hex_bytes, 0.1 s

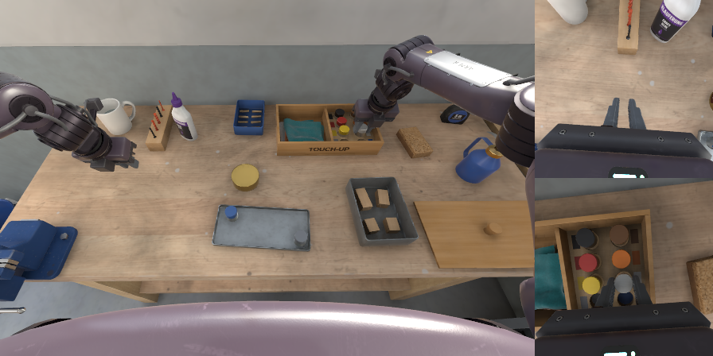R 305 555 561, 0 97 24, 100 0 0, 31. L -360 503 381, 1 94 33, 100 0 -1, 16. Base. Head 0 56. Camera 608, 0 83 55, 100 0 0

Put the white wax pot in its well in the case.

7FA80381A800800800C43800800800800800800DB7800800800800800
